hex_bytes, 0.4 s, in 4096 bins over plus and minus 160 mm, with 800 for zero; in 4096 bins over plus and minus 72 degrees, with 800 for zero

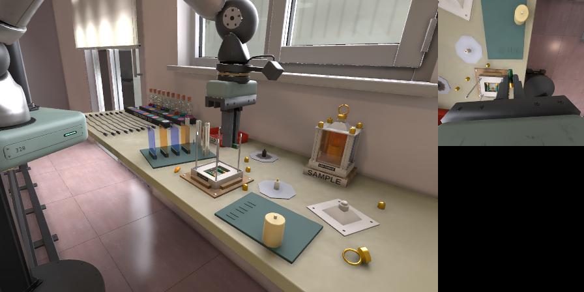R 30 151 472, 1 100 0, -62 0 -78, 8. Base. Camera 1052, 2 33 94, 100 -5 0

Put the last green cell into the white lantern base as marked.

4C15157D07F97FC898FFF800800800
